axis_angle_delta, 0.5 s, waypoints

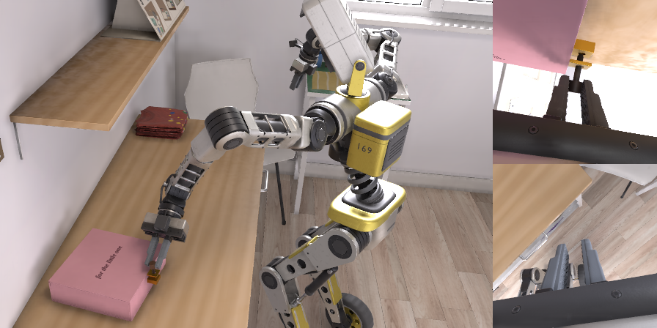R 394 -248 251, 30 2 -95, 6 -100 0, 18. L 188 663 99, -35 77 -53, -92 -40 2, 17. Base. Camera -556 1301 1002, 51 -68 -53, -78 -63 6

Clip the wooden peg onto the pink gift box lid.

right position: 0.1 0.0 0.0; rotation: 0.08 -0.06 -0.99 0.2
left position: 0.0 0.0 -0.8; rotation: 0.94 -0.35 0.02 0.7; gripper: 1.2
base: 0.0 0.0 0.0
